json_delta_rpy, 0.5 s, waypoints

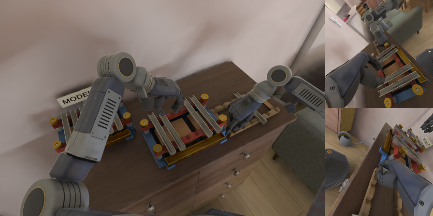R 351 -212 920, 0 0 -100, 19 98 0, 0, tips 33 78 94, 29 109 121, 5 40 64, -10 37 59, -22 38 54. L 451 32 1094, 0 0 -100, 11 99 0, 26, tips 15 -26 124, 24 -67 125, 7 -67 126, -10 -40 66, -21 -39 59. Base. Camera 115 224 1588, 56 -28 -78, -53 -85 -7

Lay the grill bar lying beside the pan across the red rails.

{"right": {"position": {"x": 11.6, "y": -1.7, "z": -0.4}, "rotation": {"roll": -0.1, "pitch": -0.2, "yaw": 0.0}, "thumb": {"thumb_x": 0.6, "thumb_y": -0.5, "thumb_z": -0.4}, "index": {"index_x": -0.2, "index_y": 0.1, "index_z": 0.0}, "middle": {"middle_x": 0.0, "middle_y": 0.0, "middle_z": -0.1}, "ring": {"ring_x": -0.1, "ring_y": 0.1, "ring_z": -0.1}, "little": {"little_x": 0.2, "little_y": 0.0, "little_z": -0.1}}, "left": {"position": {"x": 0.0, "y": -0.4, "z": 0.3}, "rotation": {"roll": -0.2, "pitch": 0.0, "yaw": 0.0}, "thumb": {"thumb_x": -0.1, "thumb_y": 0.5, "thumb_z": 0.0}, "index": {"index_x": 0.0, "index_y": 0.1, "index_z": 0.0}, "middle": {"middle_x": 0.0, "middle_y": -0.1, "middle_z": 0.0}, "ring": {"ring_x": 0.0, "ring_y": 0.0, "ring_z": 0.1}, "little": {"little_x": 0.2, "little_y": -0.2, "little_z": -0.2}}, "base": {"forward": 0.0, "left": 0.2, "turn_left": 0.0}}
